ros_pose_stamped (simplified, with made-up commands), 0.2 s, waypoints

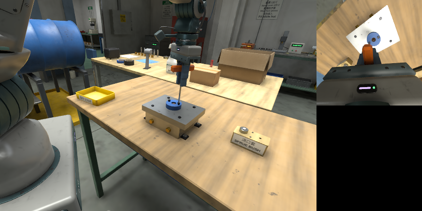R 533 58 178, 0 0 -100, 10 99 0, 17. Base. Camera 215 -352 342, 43 78 -46, 88 -47 4
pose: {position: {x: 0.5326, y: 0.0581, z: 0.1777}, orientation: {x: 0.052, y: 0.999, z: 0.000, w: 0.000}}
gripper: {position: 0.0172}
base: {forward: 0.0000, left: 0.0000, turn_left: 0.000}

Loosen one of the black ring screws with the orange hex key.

pose: {position: {x: 0.5319, y: 0.0588, z: 0.1821}, orientation: {x: 0.065, y: 0.998, z: -0.002, w: -0.002}}
gripper: {position: 0.0000}
base: {forward: -0.0003, left: 0.0000, turn_left: 0.000}
